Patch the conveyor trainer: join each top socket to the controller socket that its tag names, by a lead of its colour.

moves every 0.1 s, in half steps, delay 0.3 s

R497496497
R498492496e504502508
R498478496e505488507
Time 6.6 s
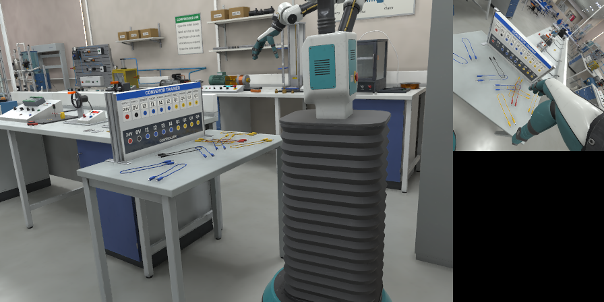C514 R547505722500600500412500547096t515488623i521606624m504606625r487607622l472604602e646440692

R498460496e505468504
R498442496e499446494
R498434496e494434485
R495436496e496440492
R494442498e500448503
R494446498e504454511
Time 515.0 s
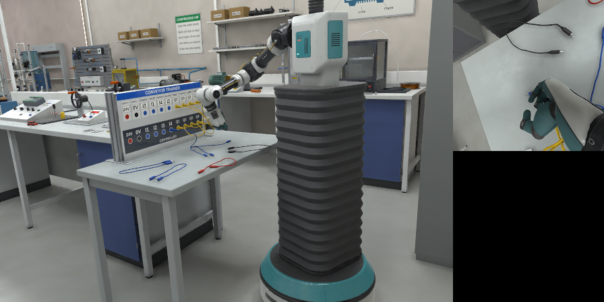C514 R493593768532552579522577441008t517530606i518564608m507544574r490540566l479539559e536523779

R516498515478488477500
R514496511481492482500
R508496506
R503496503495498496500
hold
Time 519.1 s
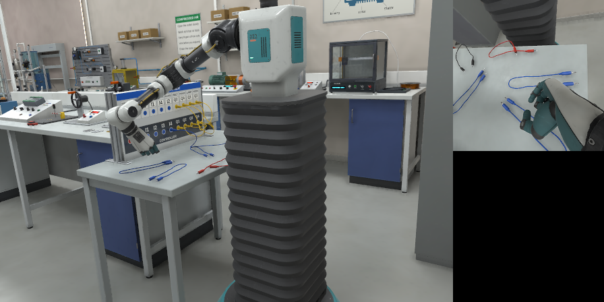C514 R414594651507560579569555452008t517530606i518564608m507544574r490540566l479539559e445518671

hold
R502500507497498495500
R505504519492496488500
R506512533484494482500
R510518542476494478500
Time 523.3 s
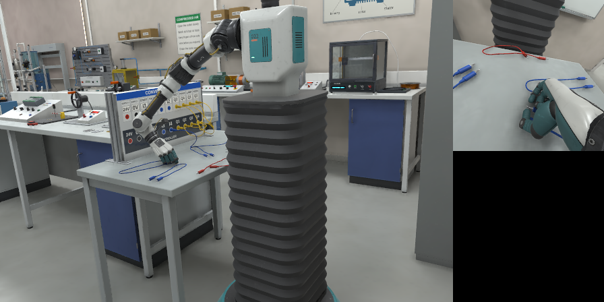C514 R432620675531592522558500419007t520532606i518564608m507544574r490540566l479539559e451515679

R479498481
R482498481t495498501
R481498482
R483498483
R484500485
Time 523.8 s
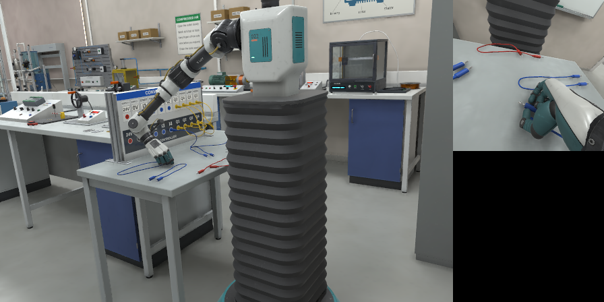C514 R427619672531592522558500419006t519532606i518564608m507544574r490540566l479539559e450519677

R495500491504498495500t495498501
R503502497506498489500
R506504499508500486500
R505504497510500485500t496497502
hold
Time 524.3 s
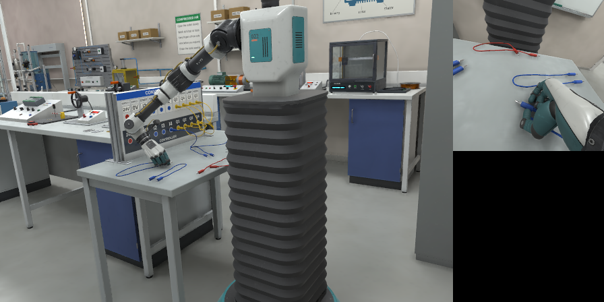C514 R424619670532592524559501419007t518532606i518564608m507544574r490540566l479539559e450522673

hold
R507504498500500497500
Rt496496503
hold
hold
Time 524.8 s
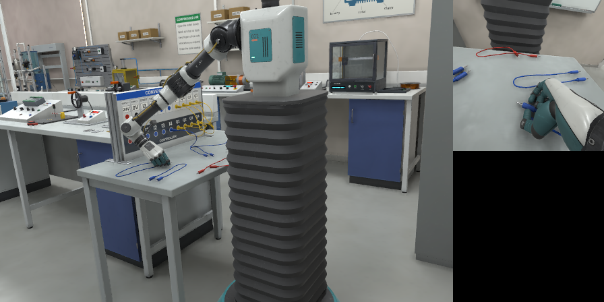C514 R424619670538588529559501419007t518532605i518564608m507544574r490540566l479539559e449528668

R504496498t496495504
R504488498t496494504
R497486495
R490490490
R492500488t499499500
R499508492t500500499
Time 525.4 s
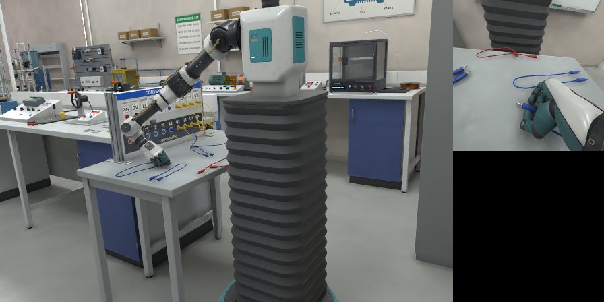C514 R424619670539588529559501419009t516530608i518564608m507544574r490540566l479539559e449527668

R504510495t500501498
R505508497t499501499
Rt498501500
hold
Rt496500500
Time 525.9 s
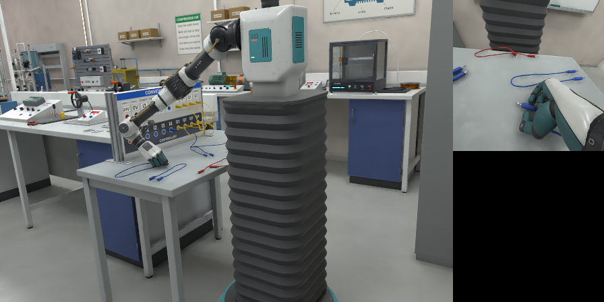C514 R422619669539587529559501419011t518528607i518564608m507544574r490540566l479539559e448530665

hold
hold
R505492497t495500501
R505486494
R499484489
R493488484t498500500
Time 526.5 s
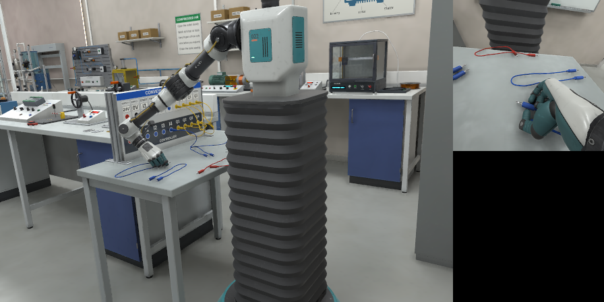C514 R422620669539587529559501419009t519530605i518564608m507544574r490540566l479539559e448530664

R493496487t500500499
R499506492
R504508495t501500499
R505508497
hold
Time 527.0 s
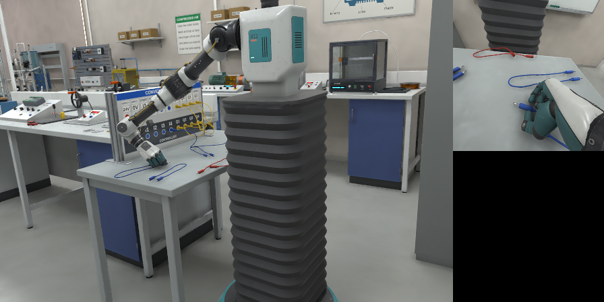C514 R421618667539587529559500419009t515530606i518564608m507544574r490540566l479539559e448529664

hold
Ri500501500
Ri500501501
hold
Rt500503501i500496501
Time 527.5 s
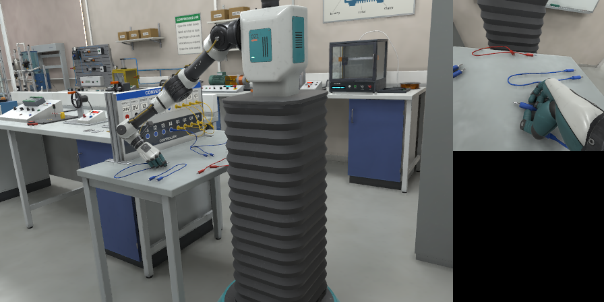C514 R421620667539587529559500419008t517530605i518563607m507544574r490540566l479539559e447532661

Rt500503502
Ri500496501
Rt500503501i500495501
Ri500495500
Rt500503500i501495500
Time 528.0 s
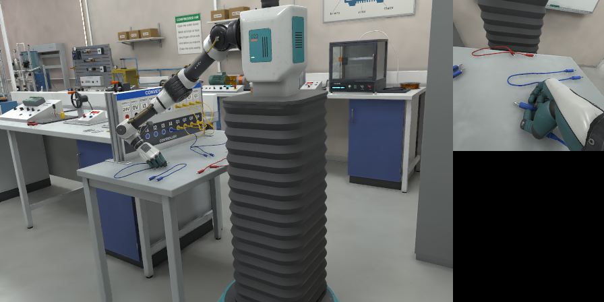C514 R421620667539587528559500419005t517532606i518561608m507544574r490540566l479539559e447532661

Rt500501499i500498499
Rt500505497i501494497m500500497r500501498l500500498
Rt501510494i502491494r500500497l501500497
Rt501511494i502490494m500500497
Rt501512495i502489495m500500497r500500497l501501497
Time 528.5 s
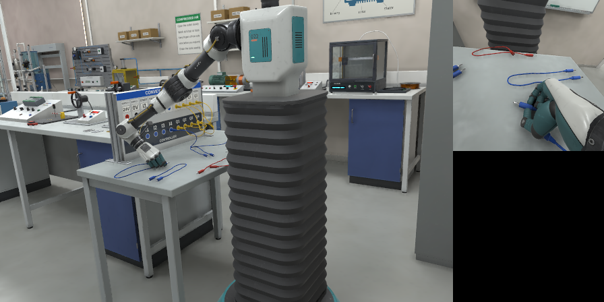C514 R421620667539587528559500419001t518534606i519557608m507544574r490540566l479539559e447532661

Rm500500497r500500497
R504498498m500500497l500500498
Rm500500497r500500497l500500498
hold
Ri502489493m500500497r500501497l500501498
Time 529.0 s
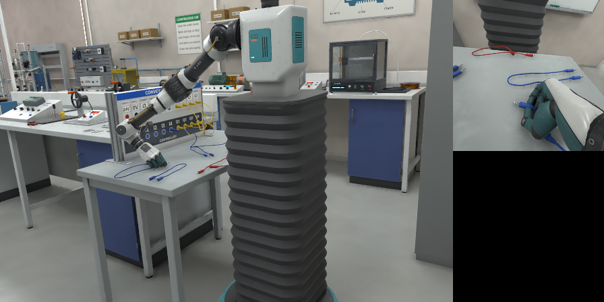C514 R421620667539587528559500419000t518535606i519556607m507544569r490540561l479540555e447532661

hold
Rm500500497l500501498
Rm500501498r499501499
R504498498
R504492498
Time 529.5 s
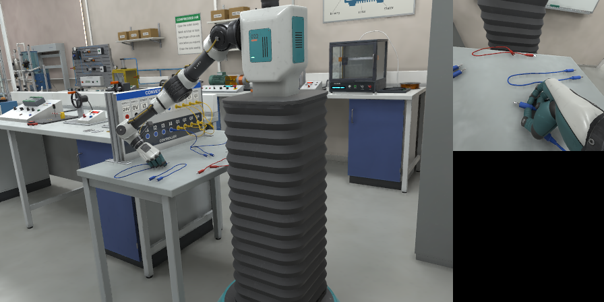C514 R421620667539587528559500419000t518535606i519556607m507544565r491541558l479540552e447532661

R504486498m500501499r500501499l500501500
R504474498
R505464497t501508496i501492496r500501499
R505466497500490500500t501504498i501495498r500501499
R505474497500480500500
R505478494500470500500
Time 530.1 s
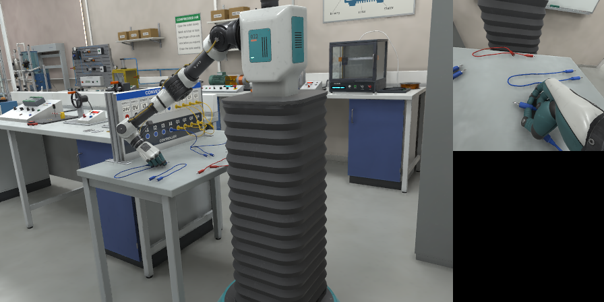C514 R421619667539587529559500419001t518535606i519556608m507545563r490542556l478542551e448530664

R505476494500464500500
R503470493500460500500
R503466493501458498500
R503460490503458497500
R501456486505462497500
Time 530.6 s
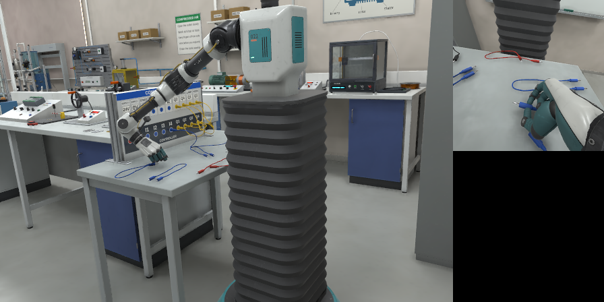C514 R421613667534587535572500430001t518534606i519556608m507545562r490543556l478542551e448524670

R498454480514474498500
R493456477522488502500
R487460469526506506500
R479462462525522510500
R475466457522532510500
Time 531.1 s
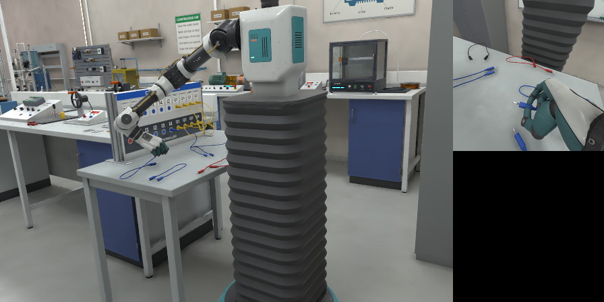C514 R421605665522585547590501456001t518534606i519556608m507545562r490543556l478542551e446518673

R475470457518534509500
R480478464514528508500
R486484473509522508500
R493490484505512504500
hold
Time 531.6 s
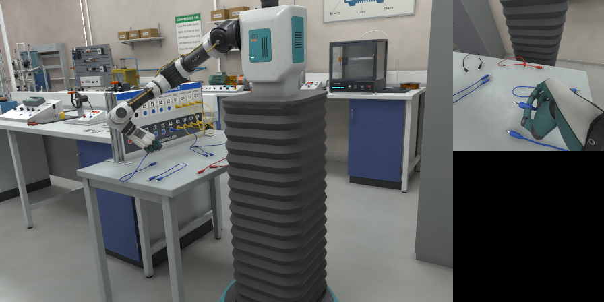C514 R416596657525577559582516444001t518534606i519556608m507545562r490543556l478542551e443517670

R503496497
hold
hold
hold
hold
R503498500
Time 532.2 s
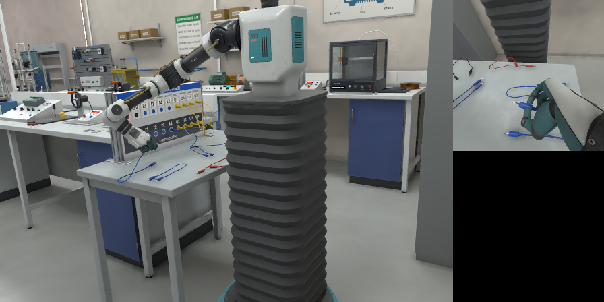C514 R414595654529575559575520437001t518534606i519556608m507545562r490543556l478542551e442518668

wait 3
B499500499
B498501492
B496502479
B493504464
B490505451
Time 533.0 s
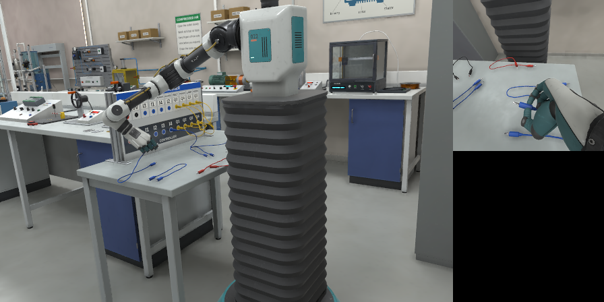C514 R414595654529575559575520437001t518534606i519556608m507545562r490543556l478542551e443518668

R506494502 B487507439
B485508430
B485509425
B485509424
B485509427
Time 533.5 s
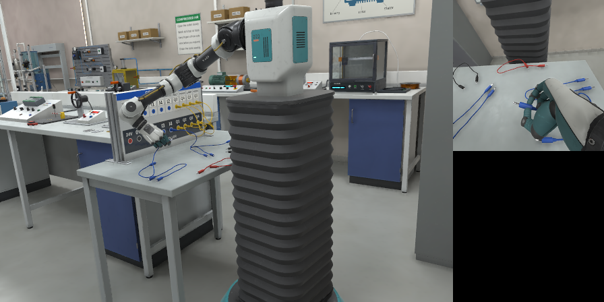C514 R429595676539575554564520426001t518534606i519556608m507545562r490543556l478542551e457518683

B486508431
B488507440
B490505452
Rt501505498i501494497 B493503466
Ri501495497 B497502481
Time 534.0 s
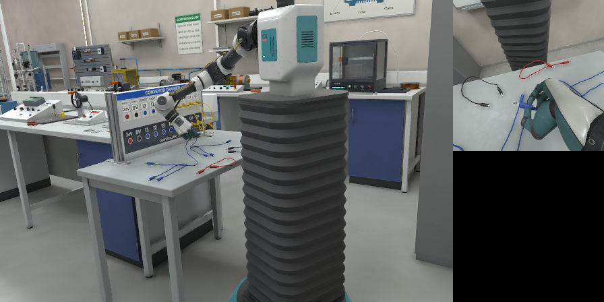C514 R462595705551575542542520412001t518534606i519556608m507545562r490543556l478542551e491518705

hold
Ri501494497
Ri501495497
hold
hold
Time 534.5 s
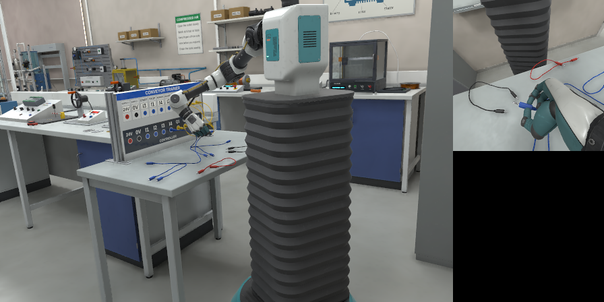C514 R474595713554575537535520408001t518534606i519556608m507545562r490543556l478542551e506519711

R500490497506496502500
R493484499515492504500
R483474502526488506500
R476468504534488509500
R471464507537492515500
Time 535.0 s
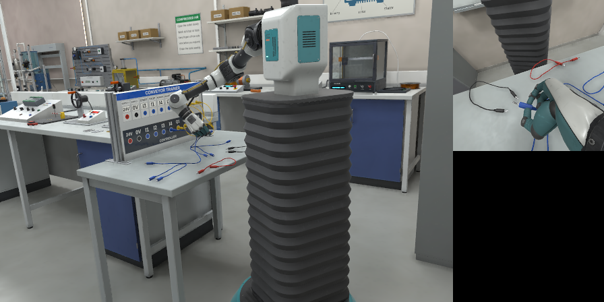C514 R473594713553575540536522409001t518534606i519556608m507545562r490543556l478542551e506518711

R467464509537498517500
R464470512534508522500
R463478514530516524500
R469484516522526523500
R477488512518532519500
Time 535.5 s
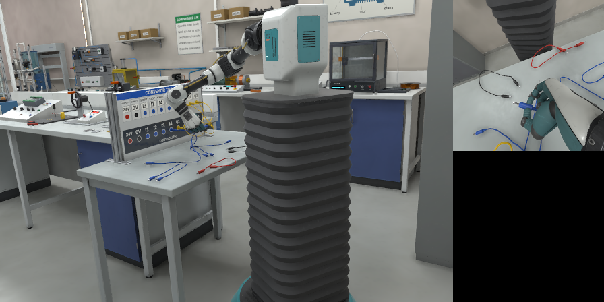C514 R466587716543565562537550422001t518534606i519556608m507545562r490543556l478542551e505512714

R489492507512538514500
R501496498510540510500
R512502492506542505500
R517508485505544504500
R515512481503544503500
